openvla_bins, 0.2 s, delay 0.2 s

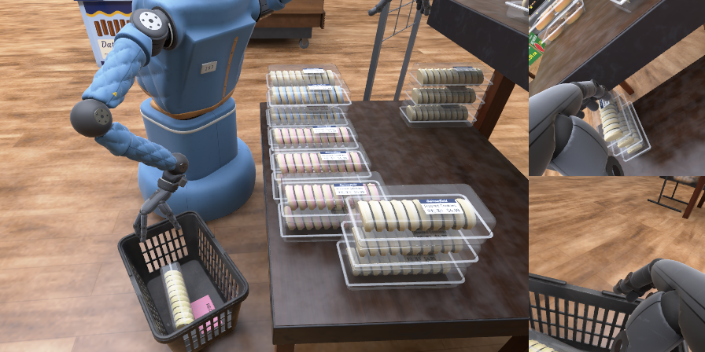R -332 176 1080, 18 95 26, -91 26 -33, 95, tips 17 -9 123, 29 101 125, 6 103 125, -18 103 121. L 378 -457 966, 0 78 63, -99 7 -10, 96, tips 17 32 109, 31 -125 110, 6 -126 111, -20 -126 108. Camera 1144, 0 -78 -62

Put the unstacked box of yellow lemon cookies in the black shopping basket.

128 128 128 128 128 128 252 128 128 128 128 128 128 128 128 128 128 128 128 128 128 128 128 128 128 255 128 128 128 128 128 128 128 128 128 128 128 128
